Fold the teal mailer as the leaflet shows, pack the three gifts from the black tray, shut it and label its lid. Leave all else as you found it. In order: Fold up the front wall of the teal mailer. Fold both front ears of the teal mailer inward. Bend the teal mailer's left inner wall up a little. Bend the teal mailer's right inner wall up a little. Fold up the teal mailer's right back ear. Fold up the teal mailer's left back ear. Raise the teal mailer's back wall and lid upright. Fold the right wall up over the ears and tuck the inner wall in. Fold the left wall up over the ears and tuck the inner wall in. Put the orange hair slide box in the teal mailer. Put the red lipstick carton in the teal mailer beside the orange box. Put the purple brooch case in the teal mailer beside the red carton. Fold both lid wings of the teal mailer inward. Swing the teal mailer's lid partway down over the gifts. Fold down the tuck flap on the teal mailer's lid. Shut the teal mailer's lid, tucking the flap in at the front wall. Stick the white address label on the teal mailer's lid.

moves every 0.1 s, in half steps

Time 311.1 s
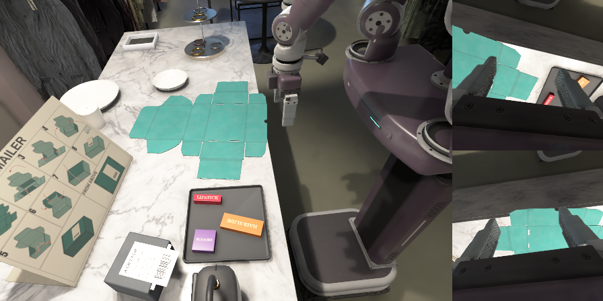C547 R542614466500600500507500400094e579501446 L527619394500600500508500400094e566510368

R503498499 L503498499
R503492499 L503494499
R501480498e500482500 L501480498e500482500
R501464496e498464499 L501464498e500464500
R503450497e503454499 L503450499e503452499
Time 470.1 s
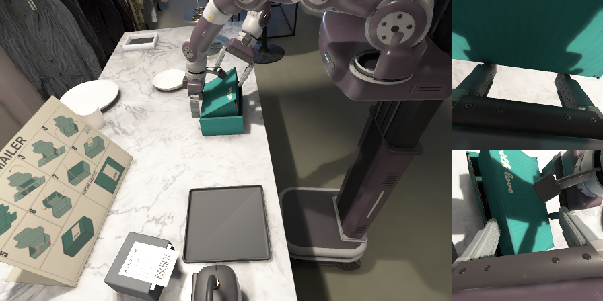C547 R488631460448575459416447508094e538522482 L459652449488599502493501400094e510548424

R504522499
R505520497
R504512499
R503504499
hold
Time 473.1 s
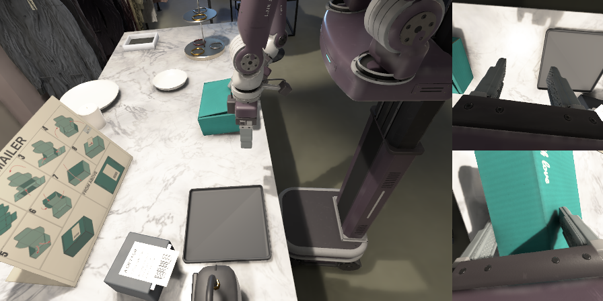C547 R500648460443571458421440507094e538539484 L504625377498600501490501400066e527503381

L541494459497500495495
L519498481
L504500495499500497495
hold
L497500503498500499495
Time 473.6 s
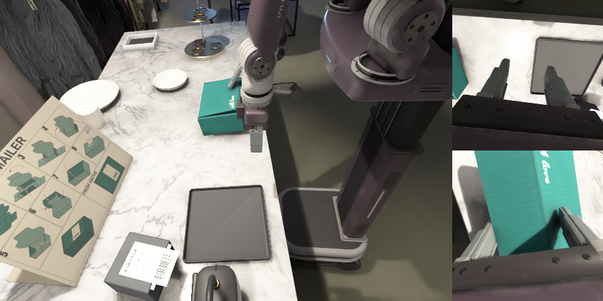C547 R500648460443571458421440507094e538539484 L508624372500600501490501400051e530501377

hold
L497500503500500500495
hold
L497500503501500498495
hold
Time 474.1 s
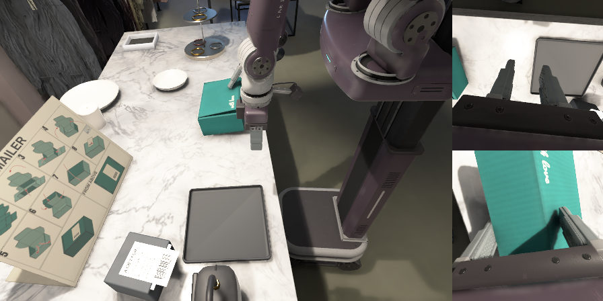C547 R500648460443571458421440507094e538539484 L508624372501600501490501400041e530501377

L497498503500500500495
hold
L497500503500500500495
hold
R520530496
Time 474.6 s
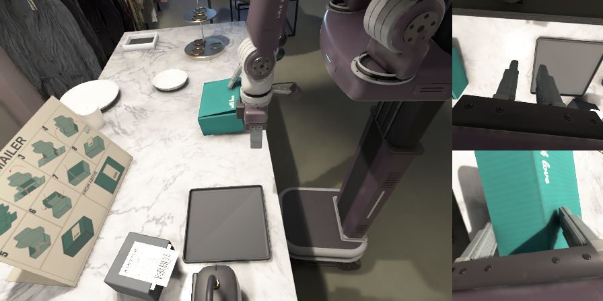C547 R500648460443571458421440507094e538539484 L507624373500600501490501400031e530501377

R522522497
R522514497497498463500
R521508499
R520504498499498464500 L499498502498500499497
R518502497
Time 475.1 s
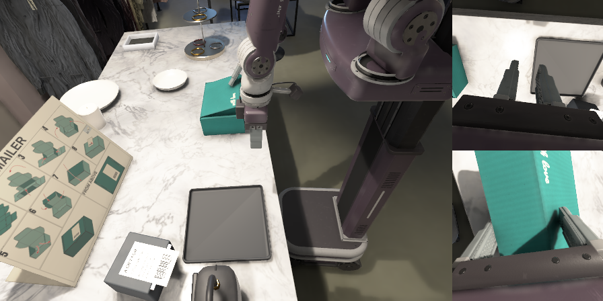C547 R501645460446573458418444506094e539535484 L507624372500600500490500401028e530501377

R518500497499498470500
R516498497499496472500
R515494499
R515492499499496477500
R516490497
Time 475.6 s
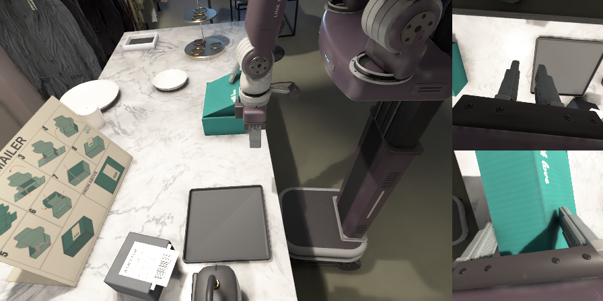C547 R502641460453577457414450506094e540528484 L507624373501600500490500400028e530501377

R518488497
R516488497501498485500
R509492499
R506498500 L502500501
hold
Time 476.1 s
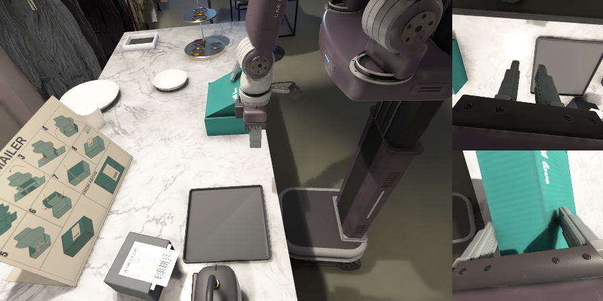C547 R504638460457579457411455505094e540524484 L507624373501600500490500400028e530501377

hold
L486502516501500503509
L469504536501498503529
L446508560501494504500
L429512580500494506521
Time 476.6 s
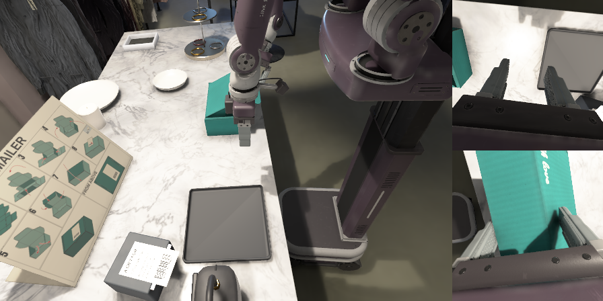C547 R504638460457579457411455505094e540524484 L499626381499600500493500400071e527503381

R499496502500496500500 L417512593500494506500
R497492503 L414512596502492507516
R495488503499496502500 L414510596502492507500
R496488501501498504500 L414510596503494505500
R498490499 L414506594
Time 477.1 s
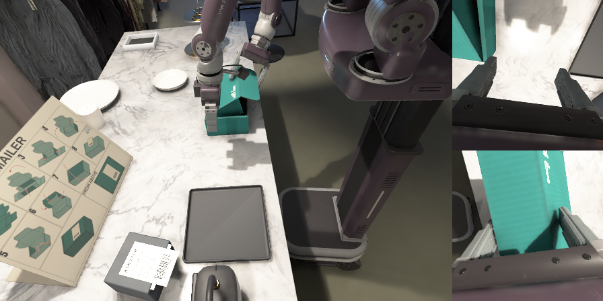C547 R503636460457579456412453503094e540523485 L476629406495600500498500400094e518512397

L414502594501498504500
L424506597
L436514599503500505500
L452526602
L467534601502500507500
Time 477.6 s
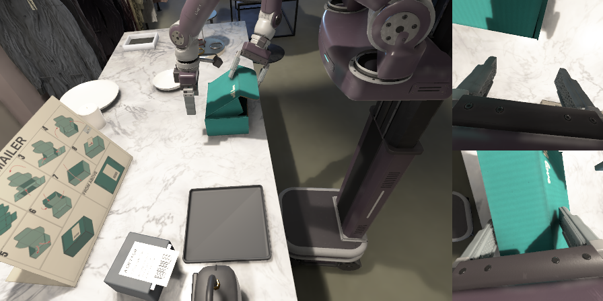C547 R502636460457579456412453503094e541522485 L459632429493600500499500400094e511527411

L476538599502500507500
L481542595502500507500
L494556576
L506566551501502504500
L513562523
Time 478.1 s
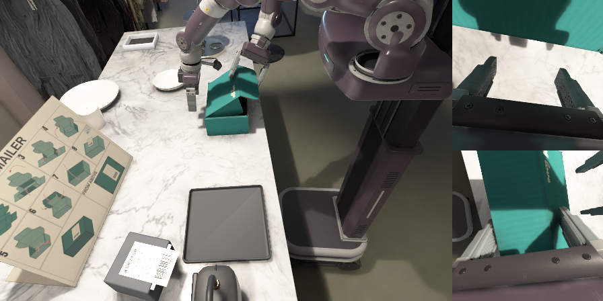C547 R503636460457579456412453503094e541522485 L456646450489599499499499400094e510546424

L515548505503500503500
L511526497
hold
L503500499
hold
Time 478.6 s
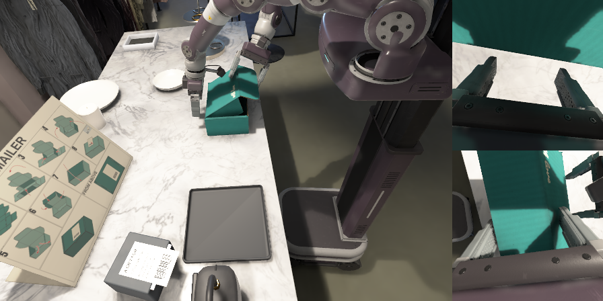C547 R503636460457579456412453503094e541523485 L458653451488599501499501400094e510549425

L503496499
L507478498
L511460497500498500500
L524454497
L532460498
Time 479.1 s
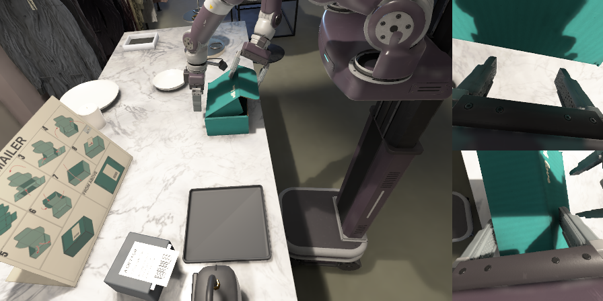C547 R502636460457579456412453503094e541523485 L461646451488599501500501400094e511542424

L534478499
L528500499
L518516497
L507520498
R509494499499498496500 L503514499
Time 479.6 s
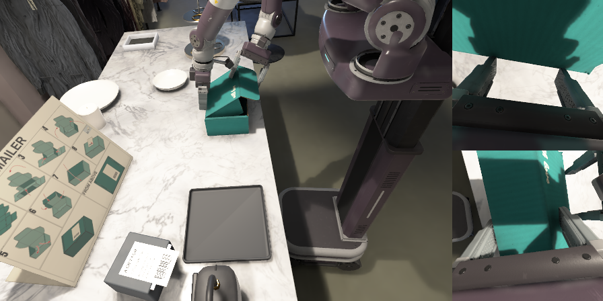C547 R503636460457579456412453502094e540523485 L465646451488599500500500400094e514539425

R517488499499498491500
R521484501500498487500
R519484500499498485500
R513486500499498477500
R504486499500500468500
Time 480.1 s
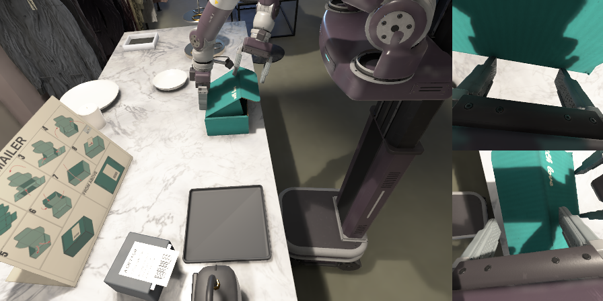C547 R507632461471584454405468501094e539517485 L465646451488599500500500400094e513539425

R503486499500500462500
R503484499500500462496
R501486498501500466500
R496490499500500475487 L505512497
R492494499499500483500
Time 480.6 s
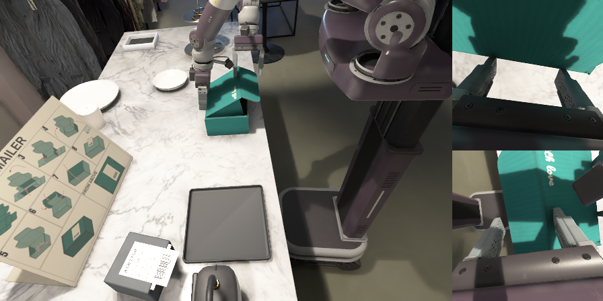C547 R506629461495589455400495502078e529511485 L465646451488599500500500400094e513539425

R487496500499500491488
R485498499
R485498499501500498490
R486498498501500498500
R488498498501500498500
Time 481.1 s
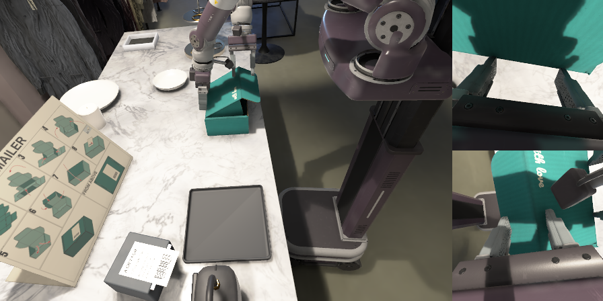C547 R502629461499589455400499501056e526512485 L465646451488599500500500400094e513539425

R492498499
hold
R501500498499500508500
R503500497498500518500
R504498499499500523500
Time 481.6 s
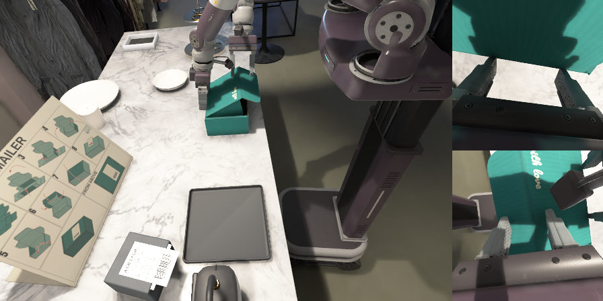C547 R502629461492588454400491502056e527512485 L465646451488599500500500400094e513539425

R504498501502500520500
R503500499502500513500
hold
hold
hold
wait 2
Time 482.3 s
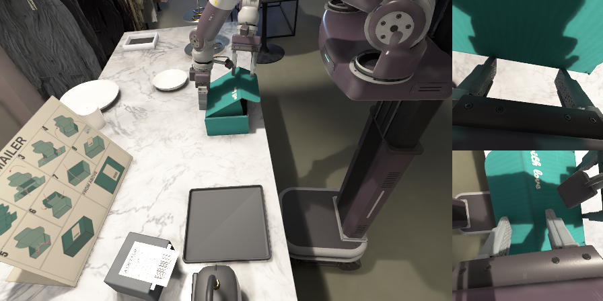C547 R502629461485588455401484501056e530512485 L465646451488599500500500400094e513539425

R500500500499500508500
R496504499500500519500
R490502499501500530500
R485500499501500534500
R481498500501500536500
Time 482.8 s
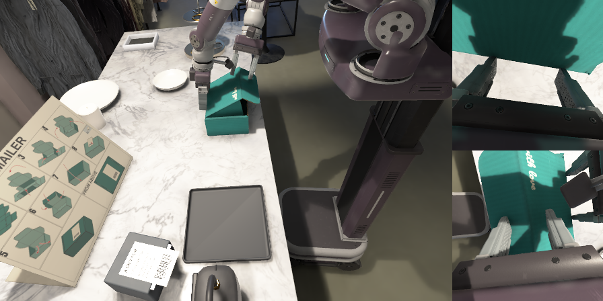C547 R500630461469584455406466501056e536515485 L465646451488599500500500400094e513539425

R479498499499500534500
R477502501502500526500
R477508501503500518500
R483512501
R487518500
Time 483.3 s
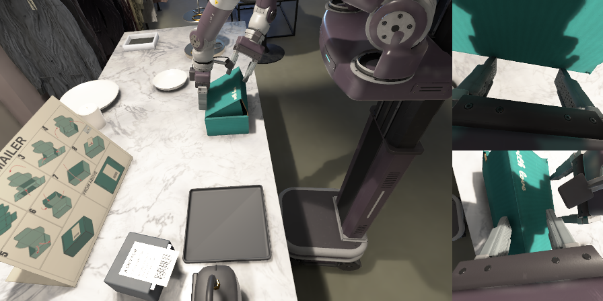C547 R496631461454577455414449501057e539520485 L465646451487599500500500400094e513539425

R489526501500500500500
R490526499499500497500
R498524499500500494500
R503522499501500492500 L507512498501498498500
R503520499501500490500
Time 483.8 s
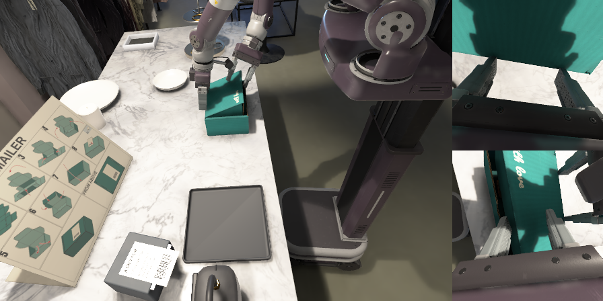C547 R496637461458578455412453501057e535525485 L465646451487599500499500400094e513539425

R503516499501500490500
R500510500 L505510497
hold
hold
hold
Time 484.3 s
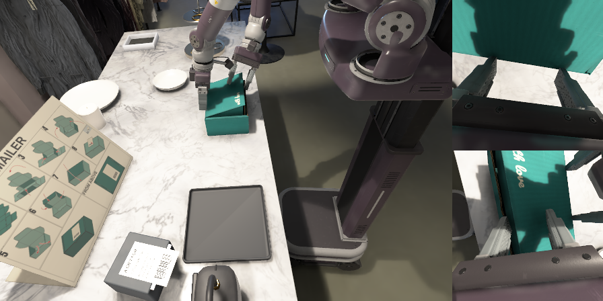C547 R497640461462581455409458501057e534526485 L465646451488599500500500400093e513539425

hold
R500500500499500491500
R502500501499498483509
R504500499500498481500
R509500499501500485514
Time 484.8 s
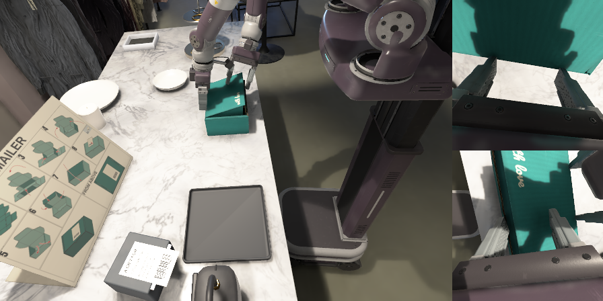C547 R497640461470584454406466500066e531524486 L465646451488599500500500400093e513539425

R515502499500500487500
R515502499501500490509
R513500500501500492500
R511500499500500494500
R507500498
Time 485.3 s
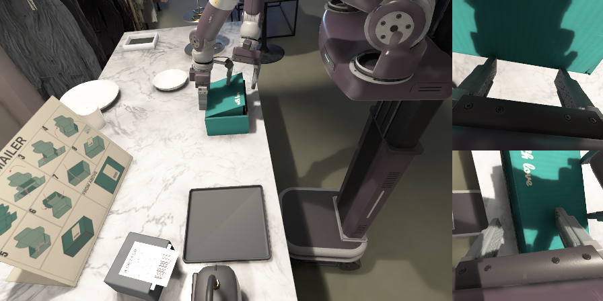C547 R500640461477586454403475500085e529523486 L465646451488599500500500400093e513539425

R505502497500500500505
R505508497501500504500
R507514498499500508504 L505506497
R509520499501500511500 L502490494
R508520501500500513500 L499472489
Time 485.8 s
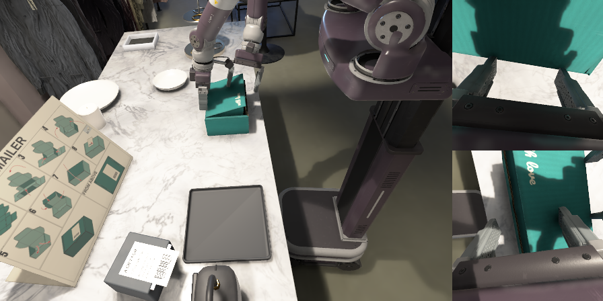C547 R501644461473585454404470500094e530526486 L466646451488599500500500400094e513538425

R508520501501500511500 L499458466
R509520499501500509500 L502458437
R507520498501500509500 L505462413
R505520497501500509500 L508464399
R503520499500500506500 L516468394
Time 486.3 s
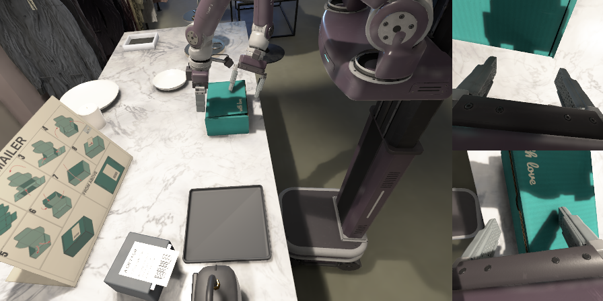C547 R502649461466582455408462500094e532533486 L466636434488599501500501400094e514526415

R503518499500500506500 L528470396499502497484
R503510499 L548474394497504495500
L567478394498504493469
L581480394498506493500
L590482395499506491484
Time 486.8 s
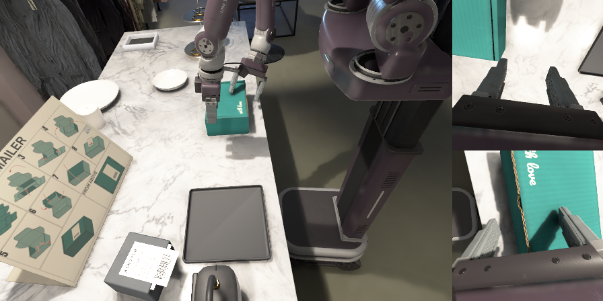C547 R502651461463581454409458500094e533536487 L479629407491600501497501400063e519512398

L591482397499506491500
Re500500500 L593484398497506491487e524460439
L590484401497506491500
L583486409499506491495
L565490431498506493500
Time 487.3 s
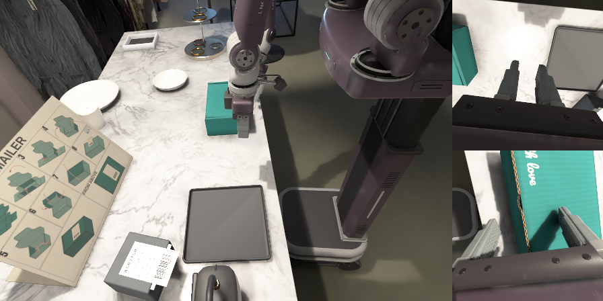C547 R502651461463581454409458500094e533536487 L502625382498600501491501400029e527502382

L543492453497504495500
L523496476
Re487500500 L509498492499500497500e503500497
hold
hold
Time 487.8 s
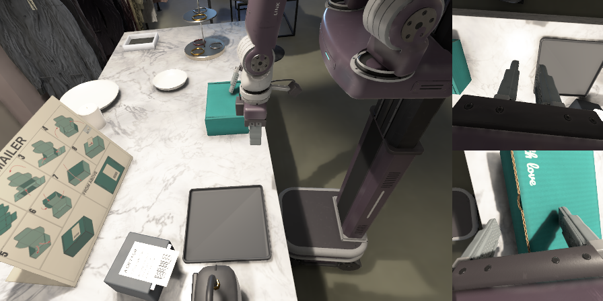C547 R502651461463581455409458500094e532536487 L507624375500600501490501401029e530501378

hold
hold
R503480499
R503456499499500497497
R503436499499500496500 L503498499
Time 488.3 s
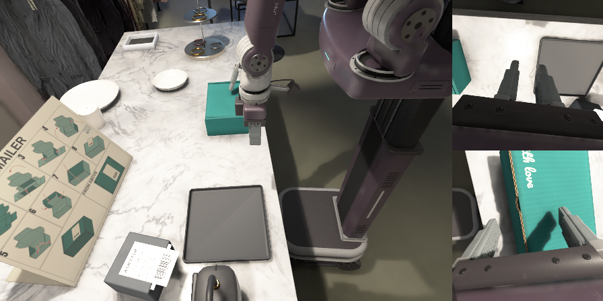C547 R502647461463581454409459500091e533532487 L507624375501600500490501401029e529501378

R506426500499500489473
R509412499499498479500
R509402499499498470486
R509414499499500470500
R508436501500500475500
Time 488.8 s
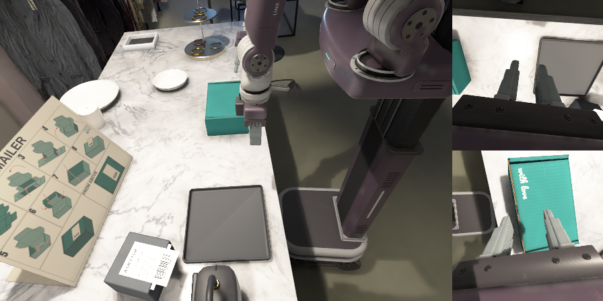C547 R504625461478586454403476501050e535509485 L507624375501600500490501401029e529501378

R506466500
hold
hold
hold
R502498501501500498500 B500501501
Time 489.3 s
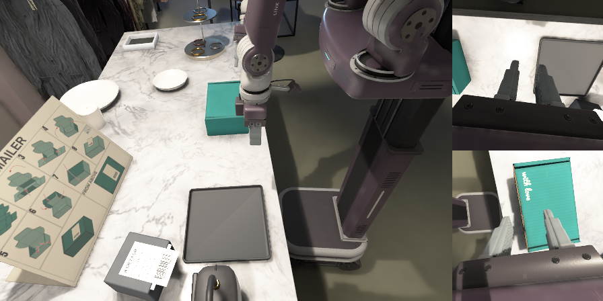C547 R504621461484587454402482500050e535505485 L507624375501600500490501401029e530501378

B500507508
R503498499500500500500 B500519521
R502498494 B499534536
B498546549
B497555560
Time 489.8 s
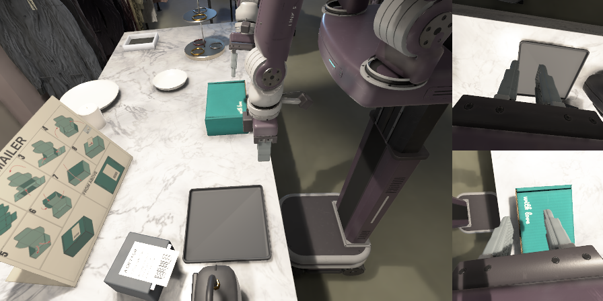C547 R501621441489587453402482491050e530505466 L512624356501600500499500400029e534501359

B496560566
B496561567
B496558563
B497551556
B498541546
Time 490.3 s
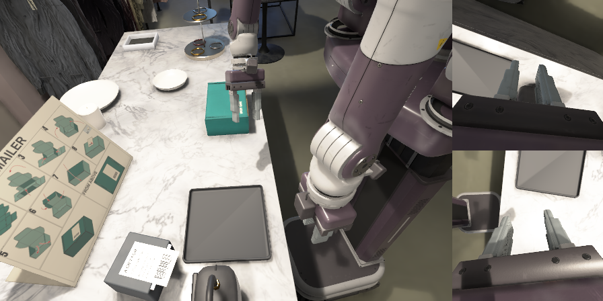C547 R503621387499588452407482469050e524505420 L533624306500600501522501402029e553501317

B499529533
B500515516
hold
hold
hold
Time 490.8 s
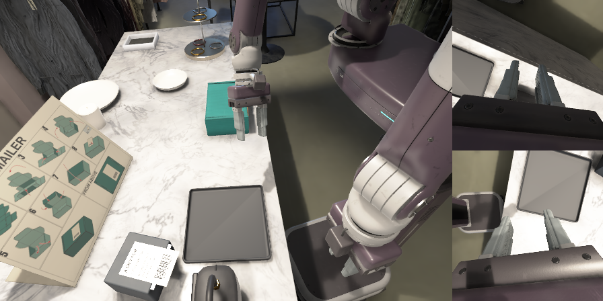C547 R504621374502588452409482463050e524505408 L539624296500600501528501404029e559501307

hold
hold
hold
hold
hold
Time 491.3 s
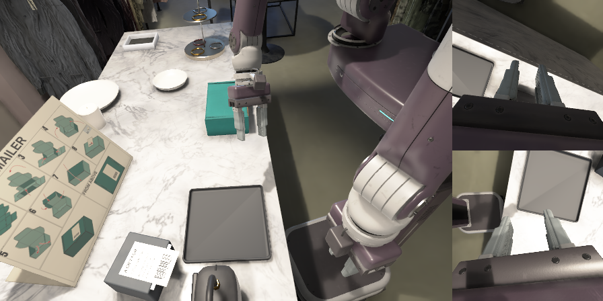C547 R505621373502588452409482463050e524505408 L540624295500600501528501404029e559501307

hold
hold
R500508506504492506500
R491524514515476513500
R479544525527454526500
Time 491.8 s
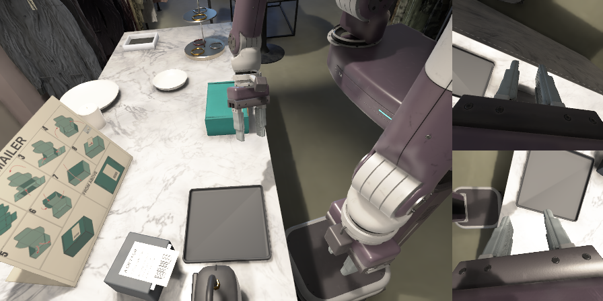C547 R504624375502590456413480456050e523506407 L539624296500600501528501404029e559501307

R460560537540434538500
R437568544551414550500
R411566540560394560500
R384554525570378569500e481560441
R362532497574370575500
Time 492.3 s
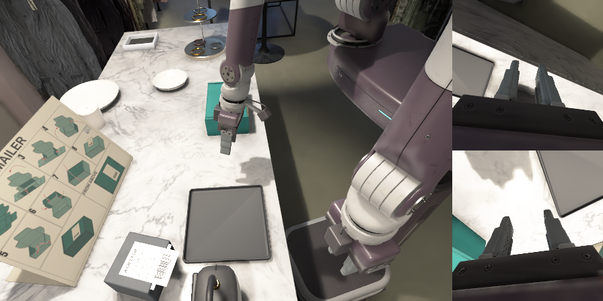C547 R488639384484598490474486405050e518518397 L539624296500600501528500404029e559501307

R352508449578364583500
R362482389580360590500
R393460338578364595500
R437444313569378597500
R481436308555396594500
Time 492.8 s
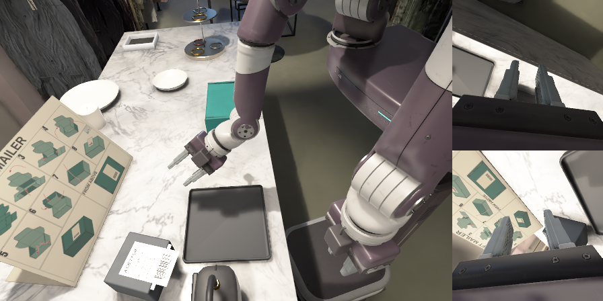C547 R453636354419557485558573463050e519538377 L539624295500600501528500404029e560501307

R518436325543416588500
R539444361529436573500
R543456401519454557500
R532472441510472535500
R516488476503488516500
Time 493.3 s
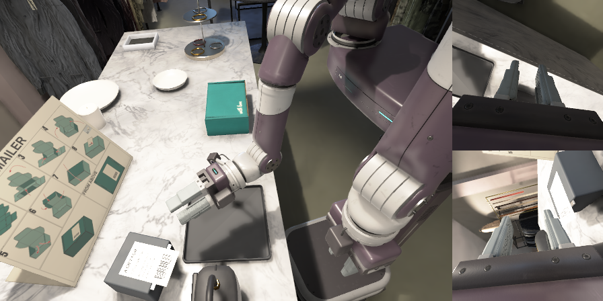C547 R460624322415516450514599507050e525550368 L540624295500600501528501404029e560501307

hold
hold
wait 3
R501498504
hold
hold
